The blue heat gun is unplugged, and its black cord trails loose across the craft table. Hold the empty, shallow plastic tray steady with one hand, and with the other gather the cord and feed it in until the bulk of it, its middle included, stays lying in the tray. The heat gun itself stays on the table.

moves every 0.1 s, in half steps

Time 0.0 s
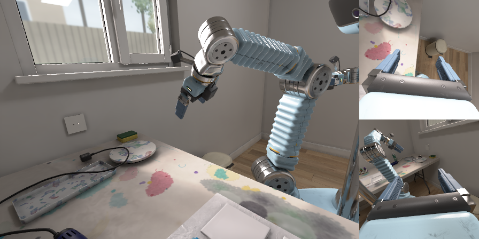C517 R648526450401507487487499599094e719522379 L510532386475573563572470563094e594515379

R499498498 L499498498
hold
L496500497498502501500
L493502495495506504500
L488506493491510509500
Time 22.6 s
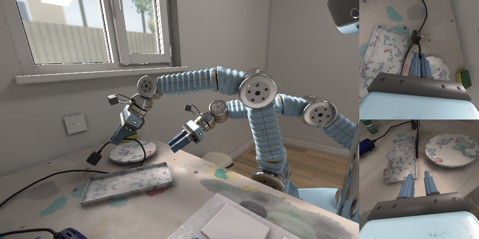C517 R488573399416549476471498596029e618544396 L441559390435576494465478591005e558517375

R439512461493500508500
R464504475495502507500
hold
R499494498
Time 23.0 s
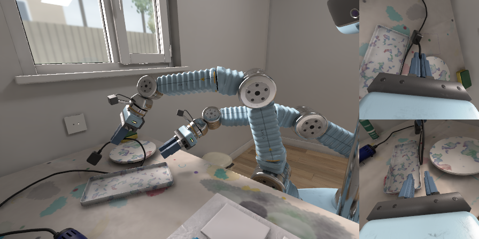C517 R482575394414545475472500596029e611553394 L441559390435576494465478591005e558517375

hold
hold
hold
R495510498500500500497
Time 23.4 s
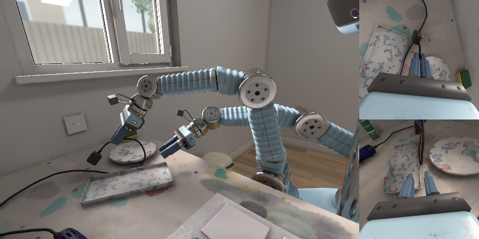C517 R481575394414545475472500596029e610553394 L441559390435576494465478591005e558517375

R489522496
R492520497
Re497510512
R502500499
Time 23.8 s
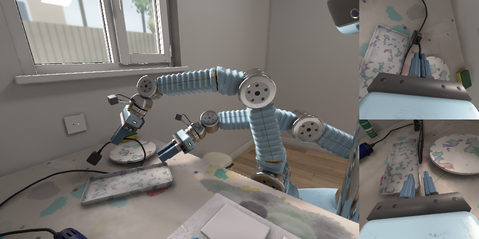C517 R479578394414545475472500596026e609556395 L441559390435576494465478591005e558517375

R495510498
R489522496
R492518497e490520507
R499506498e497510512
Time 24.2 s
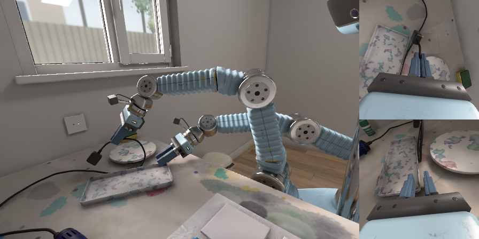C517 R477582394414545475472500596026e607559396 L441559390435576494465478591005e558517375

R502498499500500500497e501508511
R496508497500500500496e494516505
R491518495e487524500
R494516496e490520498
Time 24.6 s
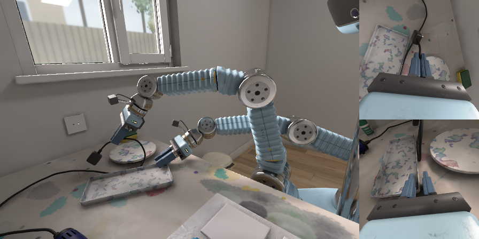C517 R476584393414545475472500596022e606561397 L441559390435576494465478591005e558517375

hold
hold
R501504497500500500497
hold
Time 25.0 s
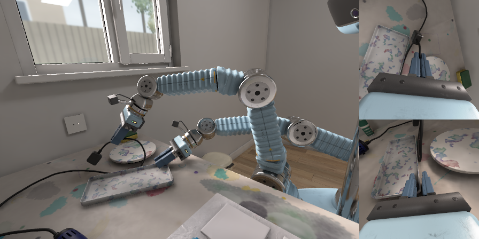C517 R476584393414545475473500596019e606562397 L441559390435576494465478591005e558517375

R502504499502500499497
hold
R502504499502500499497
hold
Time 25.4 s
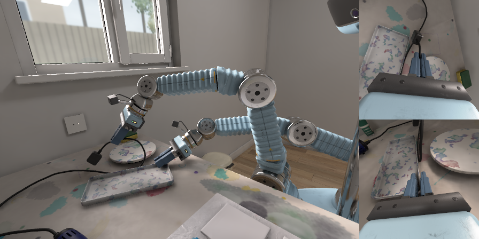C517 R476584393414545476473500596013e606562397 L441559390435576494465478591005e558517375

R504504498502500499497
hold
R504504498499500498497
hold
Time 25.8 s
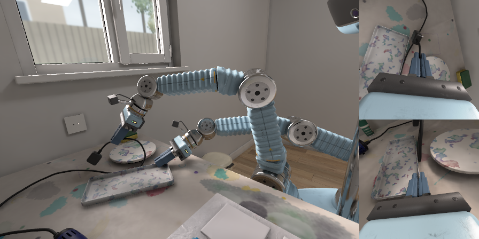C517 R476584393414544476473500596006e606561397 L441559390435576494465478591005e558517375

hold
hold
hold
R502504499502500499496
hold
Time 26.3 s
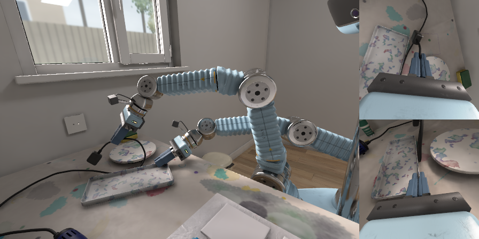C517 R476584393414544475473500596006e606562397 L441559390435576494465478591005e558517375

hold
R502504499501500497508 L509474496494498496500
L518450491489498492500
L525426488485498487500
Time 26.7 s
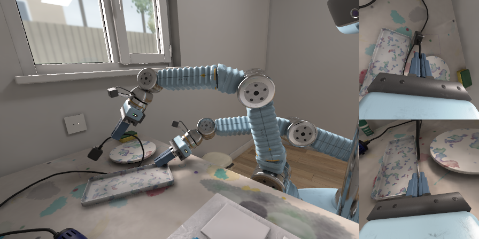C517 R476584393414545476473500596006e606562397 L444553389439578489463484592005e557517376

R504504498 L530414483481498487500
L529412468479494488500e477506513
L527422449480490492500e478508504
L519446424484484499500e490504494
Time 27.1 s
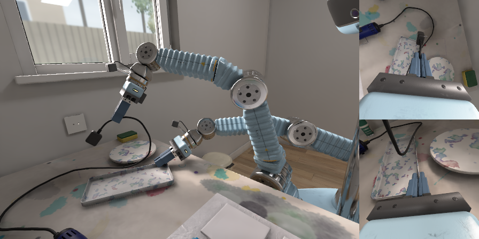C517 R476584393414545476473500596006e606562397 L449536381445580475458499591005e554518377

L510470404488478508500e509500487
L503492401493476512500e522494485
L503510414494478516500e526494485
L501544446495484513500e530494483
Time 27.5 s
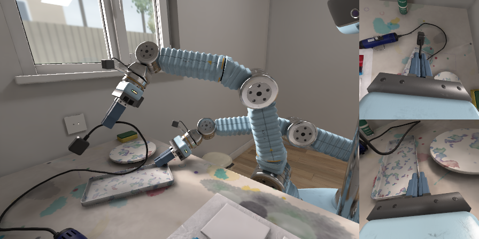C517 R476584393414545476473500596006e606562397 L450536364444575464445500584005e558517374

L500576478495492509500
L500586496495496504500
L502582499
L502568499
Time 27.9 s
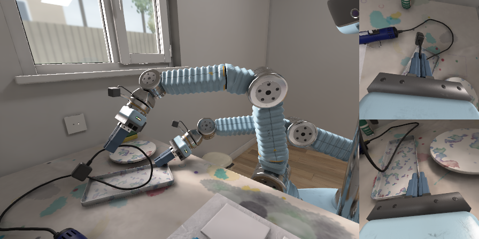C517 R476584393414545476473500596006e606562397 L449555361443571459442500581005e562517372

L502548499
L502524499
L502506499498500501500
hold
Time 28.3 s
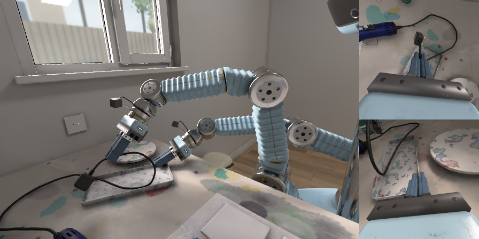C517 R476584393414545476473500596006e606562397 L450560361443571458442500581005e562517372

hold
hold
hold
hold
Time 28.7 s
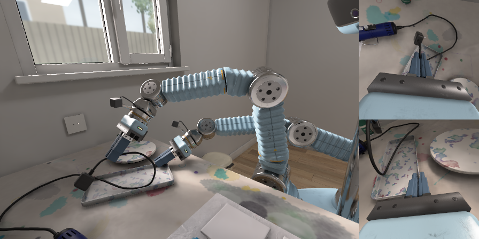C517 R476584393414545476473500596006e606562397 L450560361443571458442500581005e562517372

L492518511501500502500
L481542520
L482562522501502497500
L492568515502506495500
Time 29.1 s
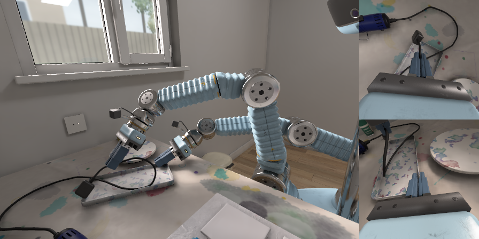C517 R476584393414545476473500596006e606562397 L446568364443571459442500581005e559517375

L499554507503512492500
L504534503502518490500
L506520499503518492500
L506510499504518494500
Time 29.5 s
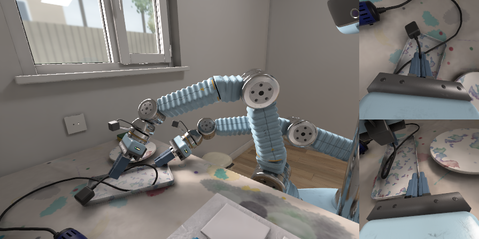C517 R476584393414545476473500596006e606562397 L447578365443576467452502588005e558517374

L506508499502516495500
L506506499502516495500
L506506499502516495500
L504506500500518496500
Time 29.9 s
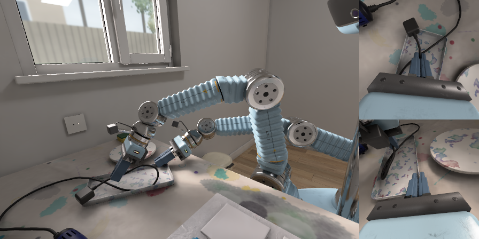C517 R476584393414545476473500596006e606562397 L447579365443578474461503592005e559518371

L504506500500518496500
L506504499503516496500
L506504499503516496500
L506504499501518497500
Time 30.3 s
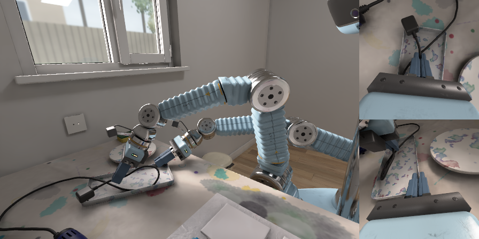C517 R476584393414545476473500596006e606562397 L448581365443580483475503597005e560518367

L506504499501518497500
L506504499501518497500
L506504499501516497500e501504484
L508504498501516497500
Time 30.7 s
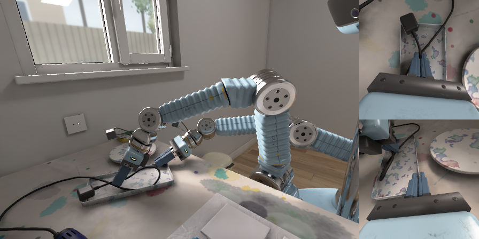C517 R476584393414545476473500596006e606562397 L449583365443581490486502599005e561519363

L506502499502518499500
L506502499502518499500
L506502499502518499500e502516459
L508502498502516499500
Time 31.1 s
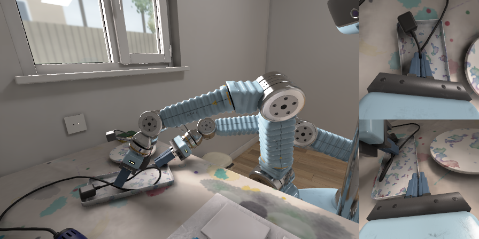C517 R476584393414545476473500596006e606562397 L450584365442582498498502600005e562521356

L508504498502516499500e502520453
L506504499502518499500e499520452
L506506499502518499500e498522454
L508508498502514499500e497520461
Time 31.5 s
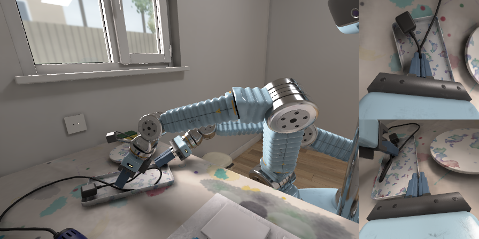C517 R476584393414545476473500596006e606562397 L451584365442581507512500599005e563525346

Le497514475
hold
L504508498498500496500
hold
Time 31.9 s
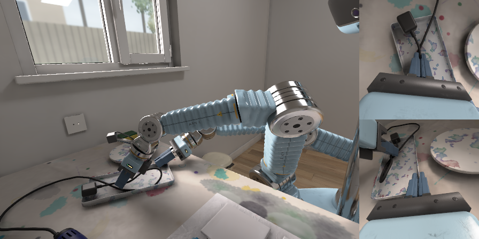C517 R476584393414545475473500596006e606562397 L451584365442581508514501599005e563527343

hold
hold
hold
hold
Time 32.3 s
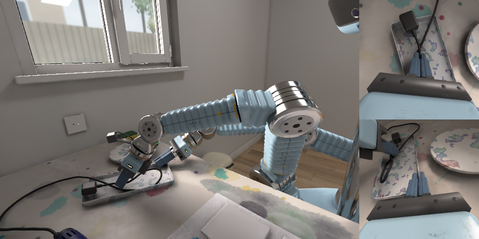C517 R476584393414545475473500596006e606562397 L451584365442581508514501599005e563527343

hold
hold
hold
hold
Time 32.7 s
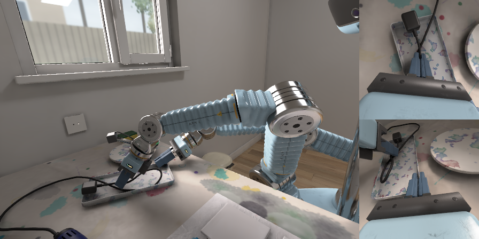C517 R476584393414545475472500596006e606562397 L451585365442581508514501599005e563527343

hold
hold
hold
L505502506501500497540
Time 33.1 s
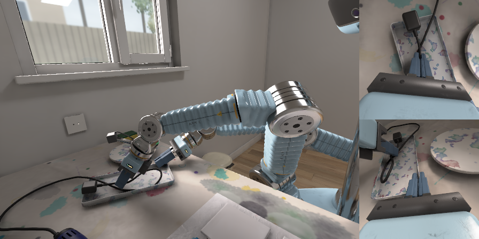C517 R476584393414545475472500596006e606562397 L451584365442581508514501599005e563527343

L506498513501500497540e496504497
L505498511501500497540e494504496
L503494501501498497532e496504495
L501476497e496506491
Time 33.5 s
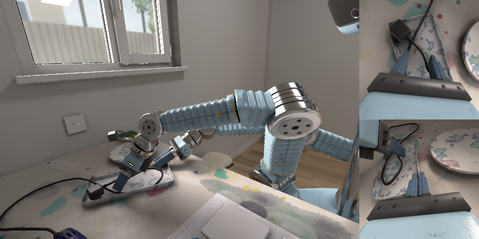C517 R476584393414545475472500596006e606562397 L452584367443582508514500599056e563527343

L500456500500500500500e496512482
L503438501e492518475
L503432501e488520475
L500438500e489512486
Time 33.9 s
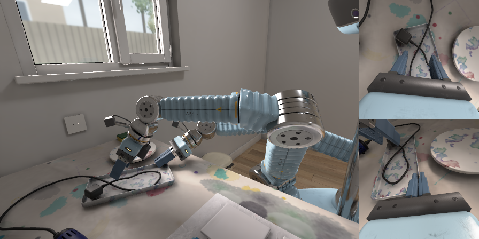C517 R476584393414545475472500596006e606562397 L452573367443582508514500599056e562531338

L500450500e491502500
L500472500e495498504
Le497500504
hold
L503496501
